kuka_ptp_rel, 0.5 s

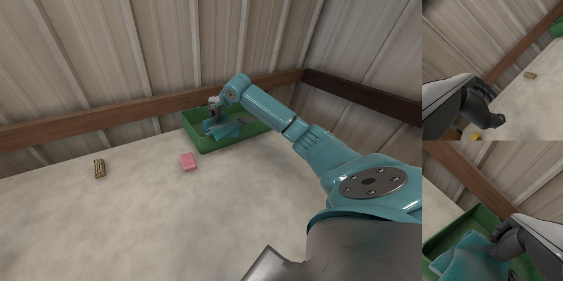R joints 46 56 -18 93 41 -73 29, 599 -470 124, 11 -3 -99, 95 -28 12, 4, tips 9 41 123, 21 57 125, 5 62 126. L joints 76 68 -62 122 48 -51 43, 564 240 193, 35 -12 -93, -87 32 -37, 39, tips 15 -20 124, 21 -74 125, 4 -74 125. Torso joints 242. Base. Head -42 40. Camera 158 -57 506, 57 -51 -64, -67 -74 0

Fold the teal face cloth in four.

R: PTP_REL {A1 1.13, A2 -4.17, A3 -2.15, A4 -8.20, A5 -3.29, A6 6.66, A7 -3.00}
R: GRIP(0.0)
L: GRIP(39.3)
